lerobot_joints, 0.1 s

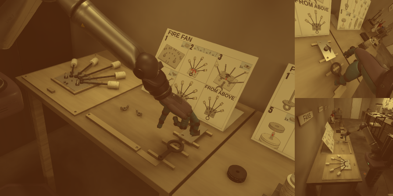R joints 50 46 -16 78 29 22 -21, 408 -557 90, 1 1 -100, 52 -86 0, 91, tips 15 -7 125, 24 100 126, 6 100 125, -10 40 66, -21 39 59. Torso joints 666. Base. Camera -189 -896 612, 67 52 -53, 65 -76 7
{"j1.pos": 49.8, "j2.pos": 46.1, "j3.pos": -15.7, "j4.pos": 77.8, "j5.pos": 28.8, "j6.pos": 22.0, "j7.pos": -21.4, "grip.pos": 95, "thumb_x.pos": 14.7, "thumb_y.pos": -6.7, "thumb_z.pos": 124.5, "index_x.pos": 24.0, "index_y.pos": 99.7, "index_z.pos": 125.8, "middle_x.pos": 5.9, "middle_y.pos": 99.7, "middle_z.pos": 125.4, "ring_x.pos": -9.8, "ring_y.pos": 40.1, "ring_z.pos": 65.8, "little_x.pos": -21.3, "little_y.pos": 38.6, "little_z.pos": 59.5, "t1.pos": 666.1, "forward.pos": 0.0, "left.pos": 0.0, "turn_left.pos": 0.0}

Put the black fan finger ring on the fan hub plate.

{"j1.pos": 49.8, "j2.pos": 50.2, "j3.pos": -16.1, "j4.pos": 76.7, "j5.pos": 29.4, "j6.pos": 19.0, "j7.pos": -19.8, "grip.pos": 95, "thumb_x.pos": 14.7, "thumb_y.pos": -6.0, "thumb_z.pos": 124.4, "index_x.pos": 24.1, "index_y.pos": 99.7, "index_z.pos": 125.8, "middle_x.pos": 5.9, "middle_y.pos": 99.3, "middle_z.pos": 125.2, "ring_x.pos": -9.9, "ring_y.pos": 39.7, "ring_z.pos": 65.3, "little_x.pos": -21.4, "little_y.pos": 38.9, "little_z.pos": 59.0, "t1.pos": 666.2, "forward.pos": 0.0, "left.pos": -0.1, "turn_left.pos": 0.0}
